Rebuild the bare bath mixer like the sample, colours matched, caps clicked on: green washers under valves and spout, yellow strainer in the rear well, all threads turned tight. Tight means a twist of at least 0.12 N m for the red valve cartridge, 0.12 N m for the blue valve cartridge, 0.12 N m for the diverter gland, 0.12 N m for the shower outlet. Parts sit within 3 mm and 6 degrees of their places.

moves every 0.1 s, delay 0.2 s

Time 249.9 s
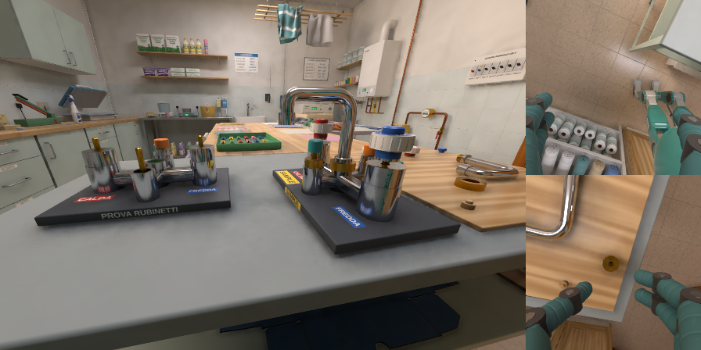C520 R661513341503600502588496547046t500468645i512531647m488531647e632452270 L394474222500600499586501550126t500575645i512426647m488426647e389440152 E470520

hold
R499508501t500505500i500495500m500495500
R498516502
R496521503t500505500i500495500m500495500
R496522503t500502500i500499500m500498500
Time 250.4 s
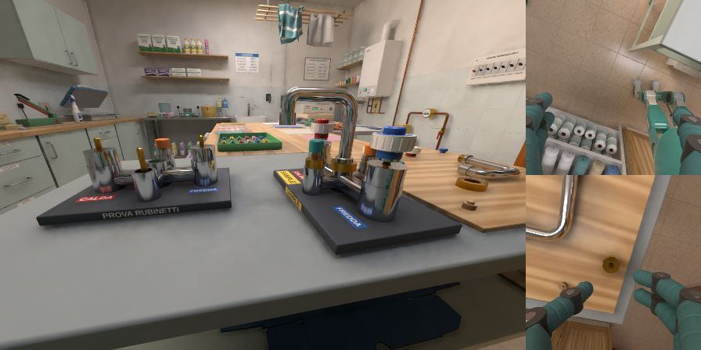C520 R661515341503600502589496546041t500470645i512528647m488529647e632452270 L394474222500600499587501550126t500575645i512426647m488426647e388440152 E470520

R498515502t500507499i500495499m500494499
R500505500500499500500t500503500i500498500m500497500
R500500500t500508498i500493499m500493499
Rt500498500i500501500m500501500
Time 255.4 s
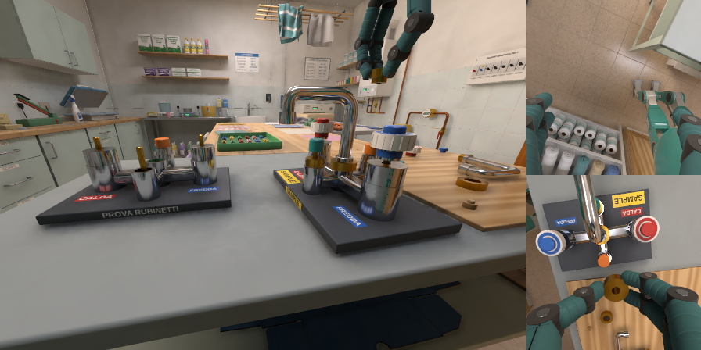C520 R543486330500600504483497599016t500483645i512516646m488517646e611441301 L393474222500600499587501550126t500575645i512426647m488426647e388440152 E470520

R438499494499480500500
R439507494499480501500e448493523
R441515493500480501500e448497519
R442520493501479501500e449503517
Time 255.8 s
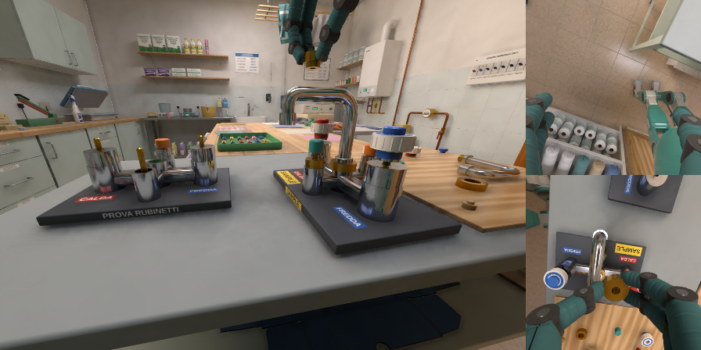C520 R516482327500600503454497589016t500483645i512516646m488517646e590434315 L394474222500600499587501550126t500575645i512426647m488426647e388440152 E470520

R444525494500480500500e447508515
R444526495500480501500e447509511
R445528495500480501500e447512507
R448527494500480501500
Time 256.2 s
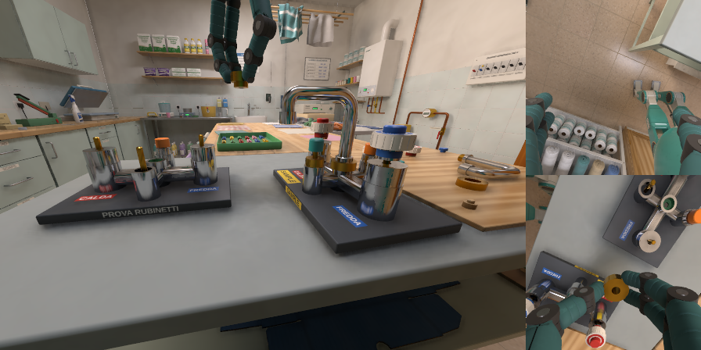C520 R490490324499600502429498571016t500483645i512516646m488517646e566435323 L394474222500600499587501550126t500575645i512426647m488426647e388440152 E470520

R452524494500480500500
R459519496501482501500
R469516497501486501500
R481510498500491501500
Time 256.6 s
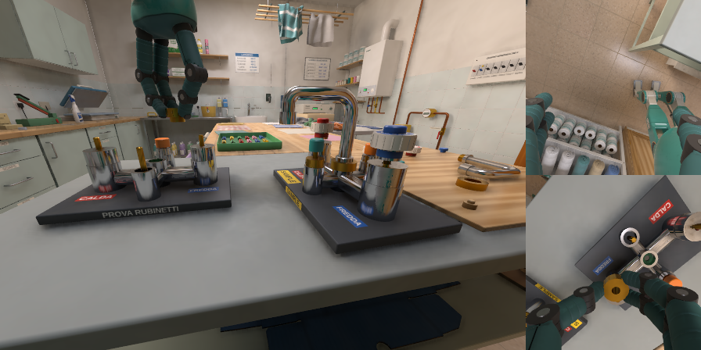C520 R467502321498600501411498546016t500483645i512516646m488517646e543441324 L394474222500600499587501550126t500575645i512426647m488426647e388440152 E470520

R492504499t500520491i500486495m500482493
hold
hold
hold
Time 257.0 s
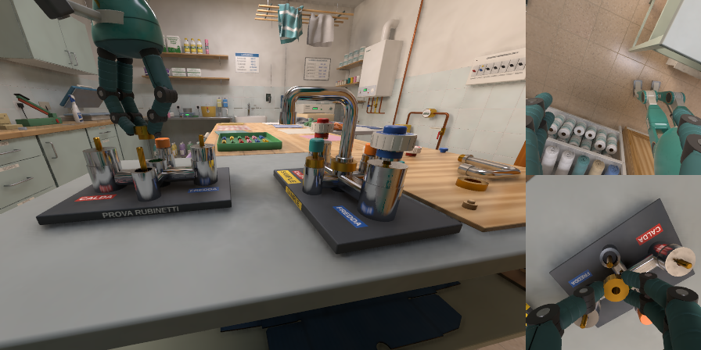C520 R458507320497600501405497532016t500483645i512516646m488517646e534445324 L393474222500600499587501550126t500575645i512426647m488426647e388440152 E470520

hold
R500501493502491501500
R500503486503483502500
R500504487502486502500
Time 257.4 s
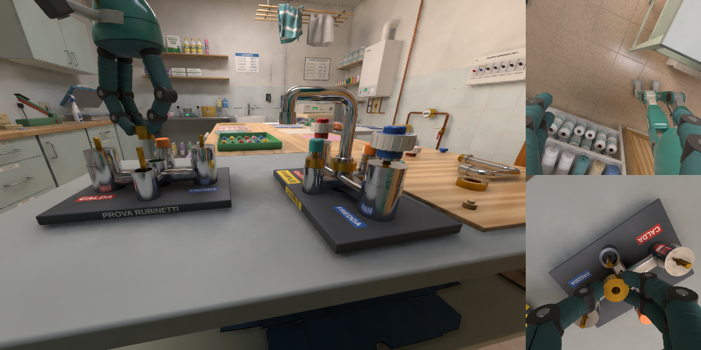C520 R458507320497600501405497531016t500483645i512516646m488517646e534445324 L393474222500600499587501550126t500575645i512426647m488426647e388440152 E470520

R500503493501492501500
R500504497
R500507499
R500512500
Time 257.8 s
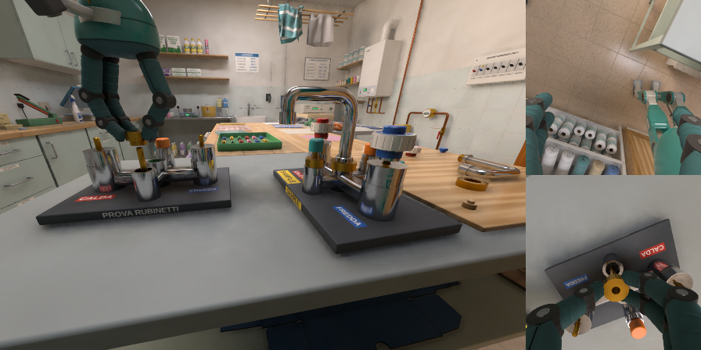C520 R458508316494600503401494513016t500483645i512516646m488517646e535445324 L393474222500600499587501550126t500575645i512426647m488426647e388440152 E470520

R500515500e497503500
R500516500
R500515500
R500513500
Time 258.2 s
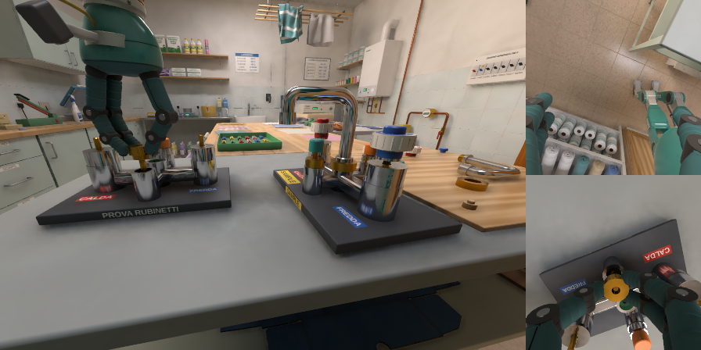C520 R458514315495600503401494513016t500483645i512516646m488517646e535447324 L394474222500600499587501550126t500575645i512426647m488426647e388440152 E470520

R500507500500504500500
R500503499500524500500
R499503499499545500500
R499502499499555500500
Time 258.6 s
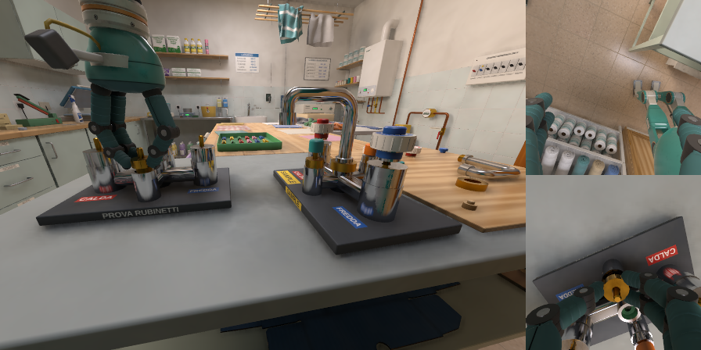C520 R458518315495600503402494520016t500484645i512517646m488517646e534449325 L394474222500600499587501550126t500575645i512426647m488426647e388440152 E470520

R500501499500558500500e491492495
R499501500500558499500
R499501500499558500500
R500501500499558500500e493494496
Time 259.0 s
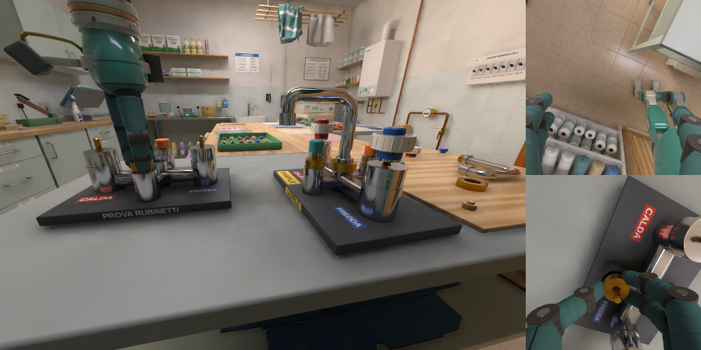C520 R457519315499600506448494585016t500484645i512517646m488517646e531448323 L394475222500600499587501550126t500575645i512426647m488426647e389440152 E470520

R500501501500558500500
R500501501500558499500
R500501501499558500500e494494496
R501501501499557500500
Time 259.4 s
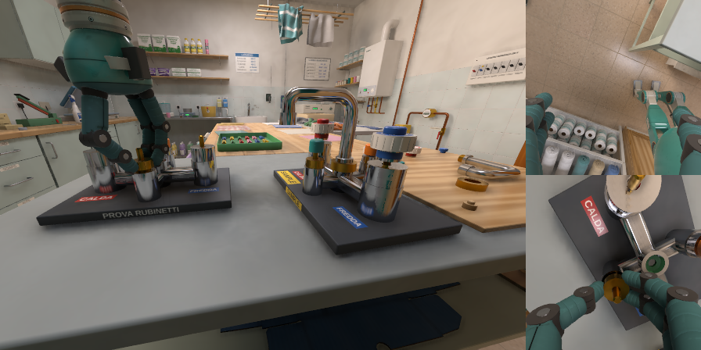C520 R457519315504600505531494595016t500484645i512517646m488517646e528445321 L394475222500600499587501550126t500575645i512426647m488426647e389440152 E470520

R501501501500557500500
R501501501500558499500
R501500501499558500500e499493497
R502500501499558500500
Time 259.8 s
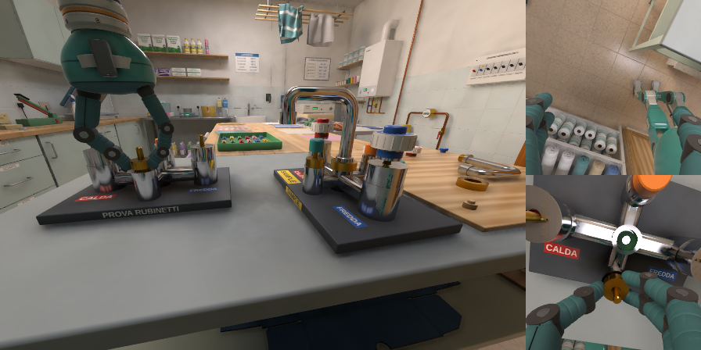C520 R456518315506600501592494538016t500483645i512517646m488516646e526442320 L393474222500600499587501550126t500575645i512426647m488426647e389440152 E470520

R502501501499558500500
R502501500499557500500
R502500500500557500500e502489497
R502500500500558500500
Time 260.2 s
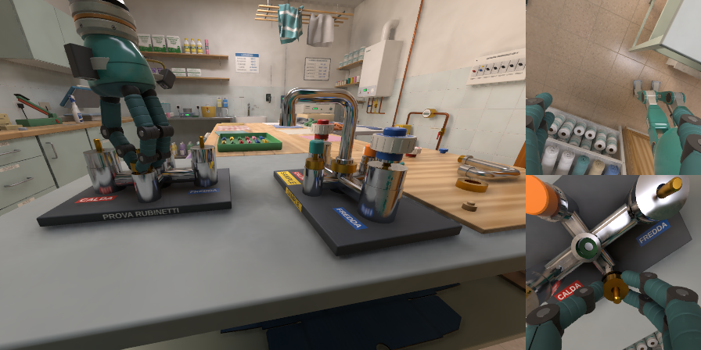C520 R456519316504600496588494453016t500483645i512516646m488516646e526440319 L394475222500600499587501550126t500575645i512426647m488426647e389440152 E470520

R502500499499558500500
R502500499499557500500
R502500499499557500500e501483493
R502500498500557500500
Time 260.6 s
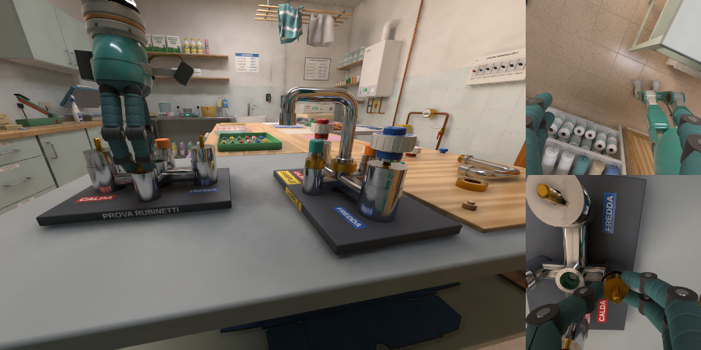C520 R457519316500600494522494403016t500483645i512516646m488516646e527435318 L394474222500600499587501550126t500575645i512426647m488426647e389440152 E470520

R501500498500558500500
R501500498499558500500
R501500498499553500500
R500500498500533500500
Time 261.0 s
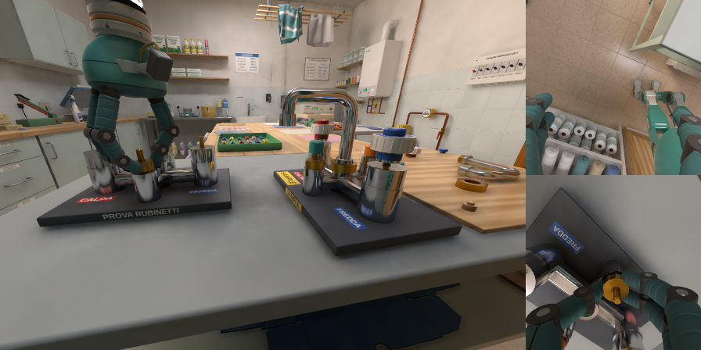C520 R457519316496600497440495420016t500483645i512516646m488516646e527428314 L394475222500600499587501550126t500575645i512426647m488426647e389440152 E470520

R500500499500512500500
R500500499
hold
Rt500515494i500489496m500487495
